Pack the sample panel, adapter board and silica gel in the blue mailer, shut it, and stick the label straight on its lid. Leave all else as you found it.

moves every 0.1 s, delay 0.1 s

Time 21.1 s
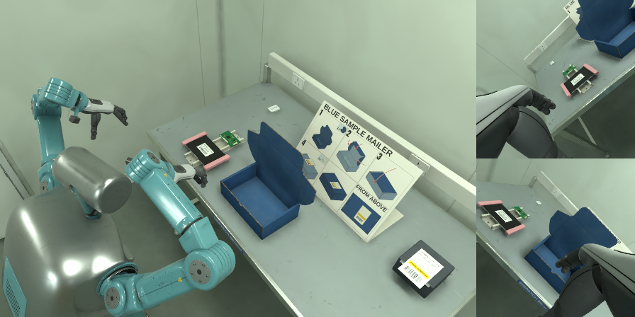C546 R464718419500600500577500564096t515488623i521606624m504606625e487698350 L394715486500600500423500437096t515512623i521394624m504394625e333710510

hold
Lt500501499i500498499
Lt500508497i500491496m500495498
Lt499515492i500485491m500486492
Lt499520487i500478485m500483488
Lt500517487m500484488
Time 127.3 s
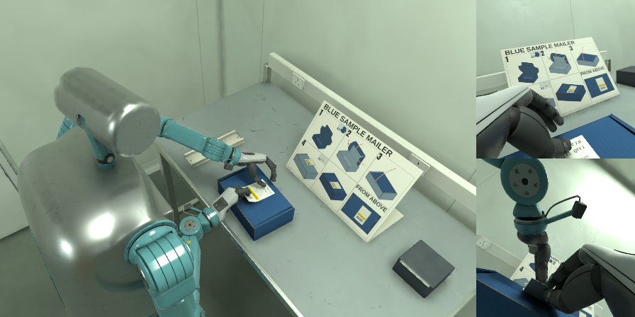C546 R508749442562551560550416519000t515540623i521550625m504552625e468747335 L529749455546579461417524450022t515471624i521435625m504434626e421712494

L500508500
L500507500
hold
hold
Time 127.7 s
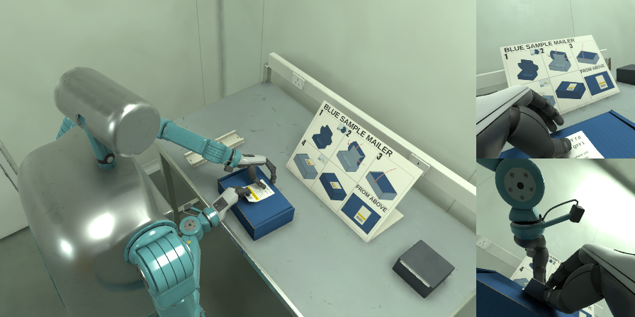C546 R508749442562551560550416519000t515540623i521550625m504552625e468747335 L529751455547579461417524450022t516471624i521435625m504434626e420713493

Lt499501501
Lt499502501
Rt501507498i499494497m501498499
Rt500502499i500498499m500499500
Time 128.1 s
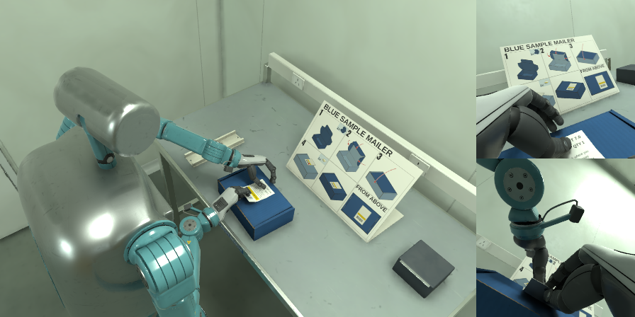C546 R508749442562551560550416519000t515540623i521550625m504552625e468747335 L529751455546579461417524450021t516471624i521435625m504434626e420713493

Rt500499500i500501500m500501500
Ri500501500m499501500 Lt498503500
Rt500498500i500502500m500502500
Rt500497500i500503500m500503500
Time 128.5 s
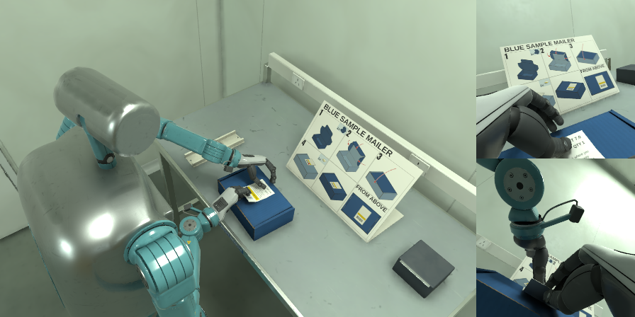C546 R508749442562551560550416519000t515539623i521551625m504553625e468747335 L529751455546579461417524450021t516471624i521435625m504434626e420713493

Rt500493500i500508500m500508500
Rt500485500i500514500m500513500 Lt498503501
Rt500484500
Rt501485500
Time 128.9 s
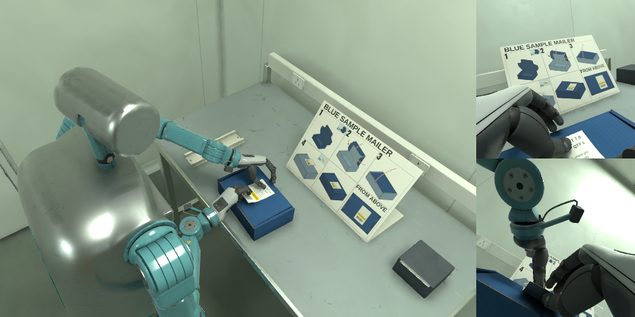C546 R508749442562551560550416519012t515532623i521559625m503561625e468747335 L529751455547579461417524450022t516471624i521435625m504434626e420713493

Rt501490500i500504500 Lt497503501
Rt501493501
R498500500t501494501
R497499499 Lt497503500
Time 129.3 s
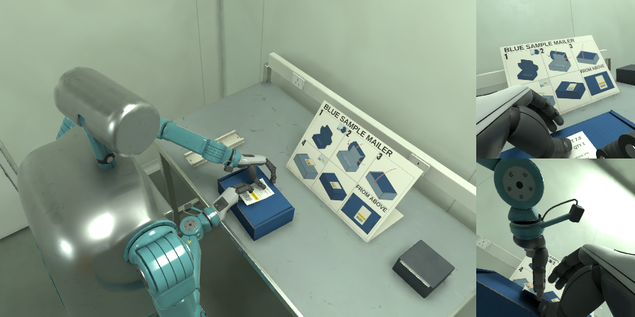C546 R509749442562550560550416519030t515522623i521567625m504567625e468747335 L529751455546579461417524450022t516472625i521435625m504434626e420713493

R496498498t501496501
R494498496
R494498496t501499501
R496499498t501501501
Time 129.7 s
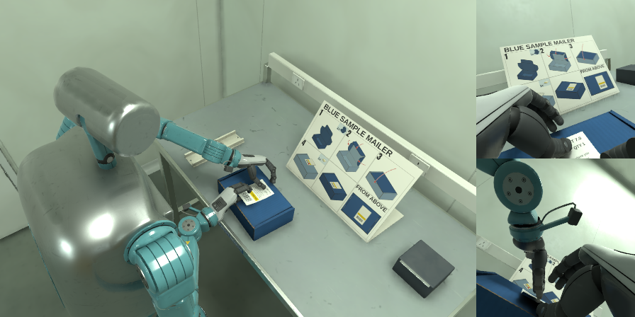C546 R507748441562551560550416519034t516518624i521568625m504567625e467747334 L529751455546579461417524450022t516472624i521435625m504434626e420713493

Rt500505500
Rt499507500
Rt499507499
Rt499505500
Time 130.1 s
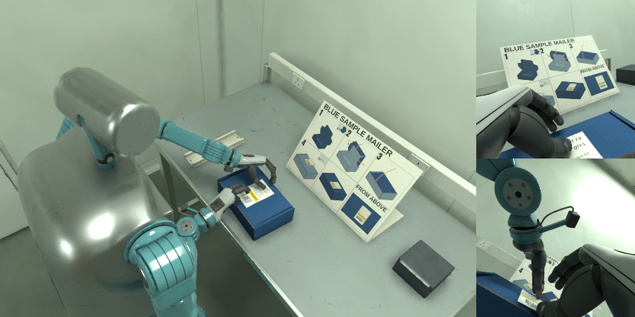C546 R506748441562551560550416519031t516522625i521568625m504567625e466747334 L529751455547579461417524450022t516472624i521435625m504434626e420713493

hold
Rt500501500 Lt496502500
R501500501
hold
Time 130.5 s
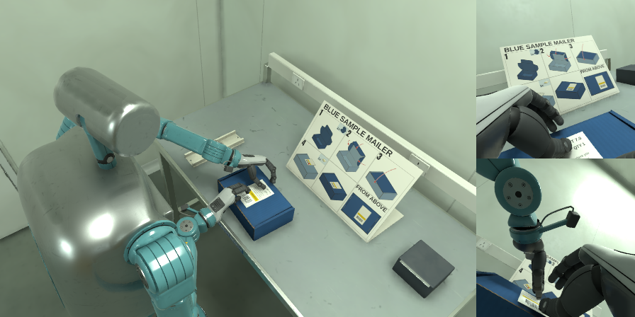C546 R506748441562551560550416519026t515526625i521568625m504567625e466747334 L529751455547579461417524450022t516472624i521435625m504434626e420713493

hold
hold
R496499497
R492499494
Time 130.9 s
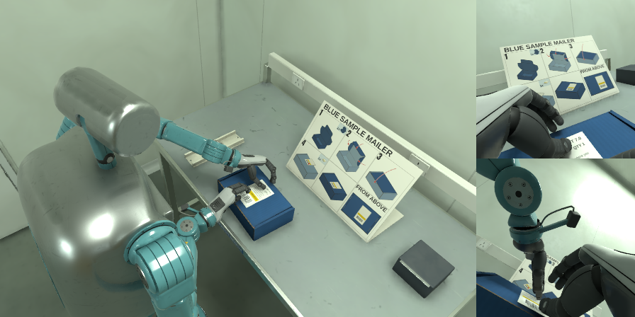C546 R506748441562551560550416519026t515526624i521568625m504567625e466747334 L529751455547579461417524450022t515472624i521435625m504434626e420713493

R489499493
R488498493
R488499493
R490499494
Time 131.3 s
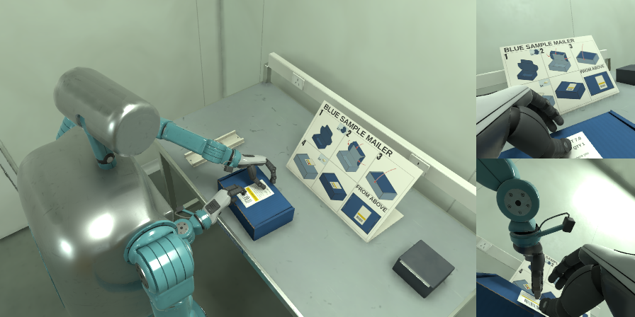C546 R502747438562551560550416519026t515526624i521568625m504568625e464747331 L529751455547579461417524450022t515472624i521435625m504434626e420713493

R494499497
R498500499
hold
hold
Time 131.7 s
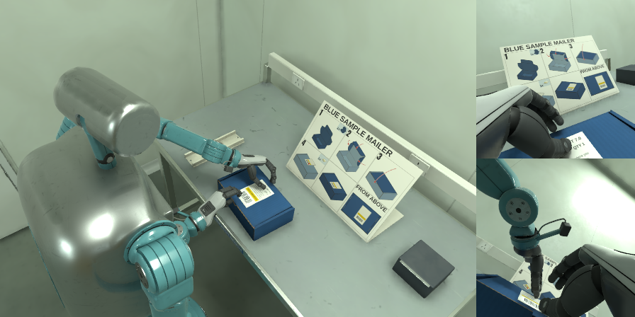C546 R499747436562551560550416519026t515526624i521568625m504568625e462747329 L529751455547579461417524450022t515472624i521435625m504434626e420713493

R499504493501496503500t500505500i500497500m501495500 L500505500
R498506485502491506500 L500506500
R498508479502488508500i500497500m500495500 L500507500
R498509477502487509500i500497500 L500508500501501500500
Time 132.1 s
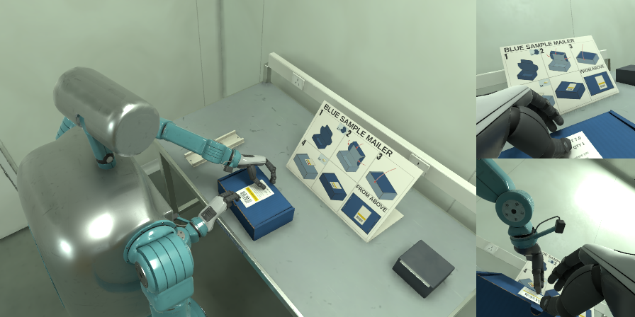C546 R497748432554553566553418522019t515530624i521565625m504563625e464746324 L529751455547579461417524450022t515471624i521435625m504434626e420713493

R501513479502487509500t500502499i500499500
R505518482502487509500t501509498i499496499m500497499 L500507500
R508522487502487508500t500499500i500500501m501500500 L500505500t495504501
R510521491502489507500t500504499i500498499m500498499 L499504499500500501500
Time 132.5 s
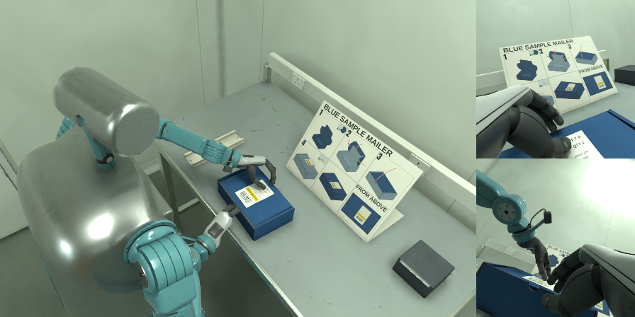C546 R497755424532557576558425531011t516535623i521562625m504561625e474742309 L529751455546579460416525451021t516470624i521435625m504434626e420713493

R510517496501494505500t499496501i500501501m500501501 L494503497
R508511499500497503500i500499501 L489503494500500501500t495505501
R504505501i500500501 L486503492t496507501
R501501501500500500500m500501500 L485504490499500502500
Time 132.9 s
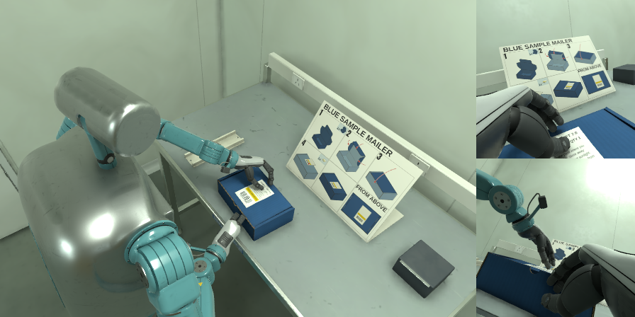C546 R500761422521557579560428535014t515533624i521562626m504561625e481738305 L526751453546579460416524451020t514469624i521435625m504434626e419714494

L484504490t497508501e491502502
Rm500502500 L484504490t498508501e491502502
L484504490500500502500t498509501
L484504489499500502500t498509501
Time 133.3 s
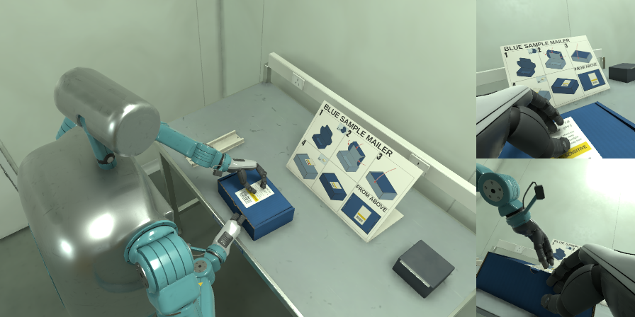C546 R500761423522557579560428535014t515532624i521562626m504560625e482739305 L519751449545580459416522451021t514470624i521435625m504434626e415715494

Rm500503501 L484504490499500502500t498508501
L485505491
L489506493t498507501
L493507496
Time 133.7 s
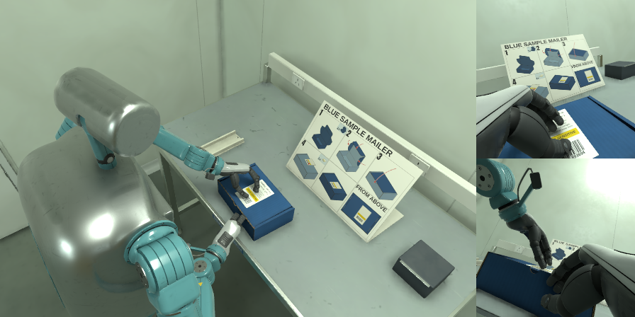C546 R500761423522557579560428535014t515532624i521562626m504561625e481739305 L513752445543580459416520450023t515472624i521435625m504434626e411716494

Rm500504501 L496509498t498507501
L497510498
hold
Lt496509502
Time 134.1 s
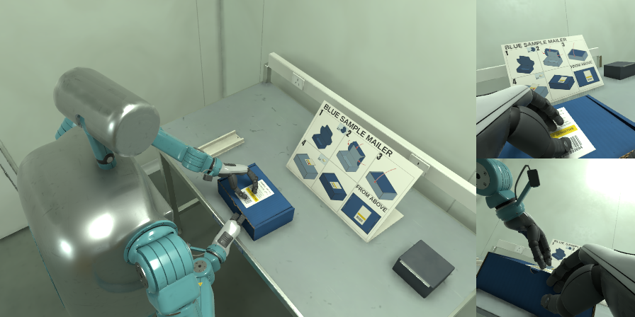C546 R500761423522557579560428535014t515532624i521562626m504561625e481739305 L512752445544580459416521451022t516470624i521435625m504433626e410717494

Rm500504502
Lm499503499
R501500500t500497500i500503500m499507501 L499509499t496514501i500497500m499499499
R501498495t500491500i500509500m499513501 L499503499t496521500i500491500m499493499
R500496490t500488500i500512500m499519500 L498497499501500500500t495523500m500491500
R502492484m500519500 L497488501502500498500t495522500
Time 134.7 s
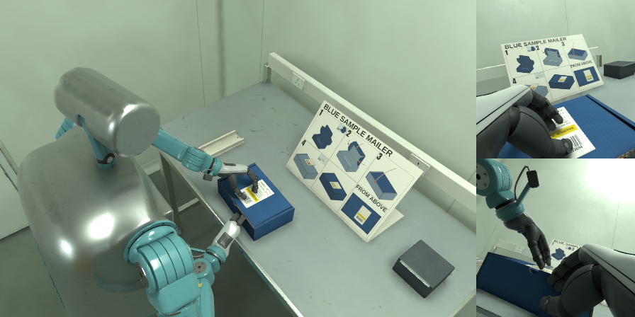C546 R500761421522557579560428535025t515527624i521567626m504568626e481738304 L512752445543580459415520451033t516477624i521429625m504430625e410717494

R504489480499500501500m500511499e510485481 L495483506502500497500t496514499m501498500
R510484477498500503500m500504499e515480477 L491481516t501497500
R515480474497500505500m500495500e518476474 L486485524500500499500t503489500
R519478473497500506500m500493500e521471473 L481488531t503488500
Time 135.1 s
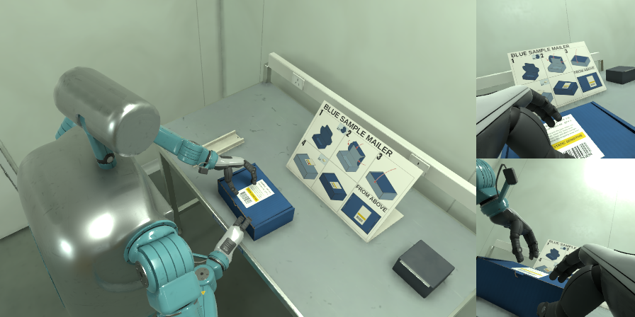C546 R503755412520559578562431536043t515520624i521574626m504582625e485732296 L509745450546580460416524451051t512491624i521426625m504425625e407714497

R520476473497500505500m500493500e525466475 L479489535t502492500
R521476473497500505500 L479489538
R520477474497500506500 L478490537500500500500
R518480478497500505500 L478490537e469471509
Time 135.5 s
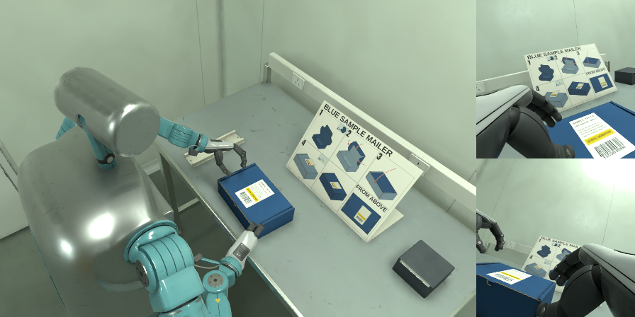C546 R511745400514564575568438540040t515519624i521574626m504575625e496718285 L500740465546579460416524451041t515481624i521426625m504426625e394704503

R514484482497500503500 L479490536e472471507
R508491490 L482492532e476475504
R502497497500501501500 L486494525
L492496514
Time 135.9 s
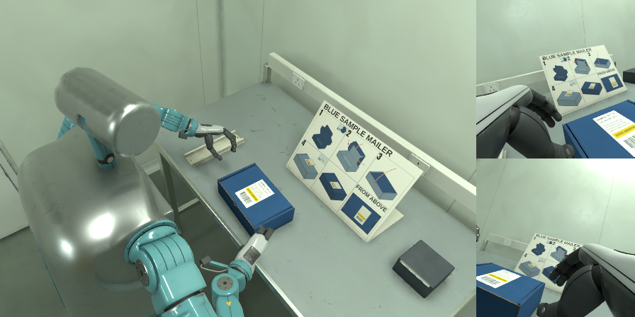C546 R516739394511567573570443542040t515519624i521574626m504575625e504702279 L492736479546579461416524451040t515481624i521426625m504426625e382692506

R500500500500500500500
L500500500
hold
hold
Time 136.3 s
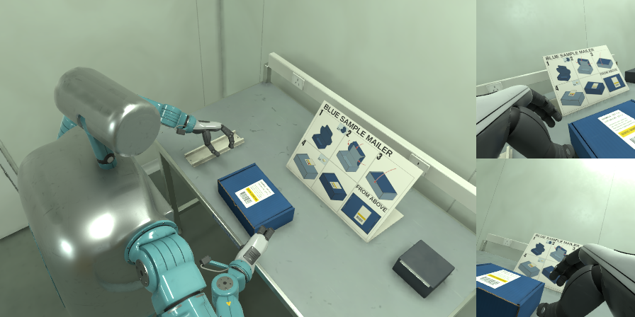C546 R516739394511567573571443541040t515519624i521574626m504575625e504702279 L491736481546580460416524451040t515481624i521426625m504426625e379690507

hold
hold
hold
hold
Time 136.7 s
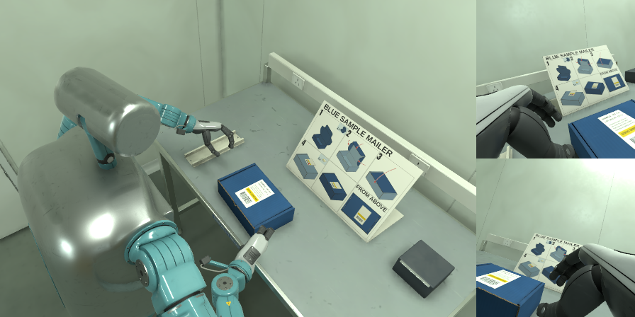C546 R516739394512567573571443541040t515519624i521574626m504575625e504702279 L491736482546580460416524451040t515481624i521426625m504426625e379690507

hold
hold
hold
hold
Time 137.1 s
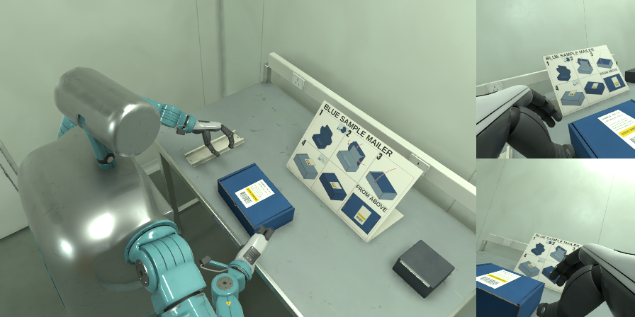C546 R516739394512567573571443541040t515519624i521574626m504575625e504702279 L491736481546580460416524451040t515481624i521426625m504426625e379690507

done
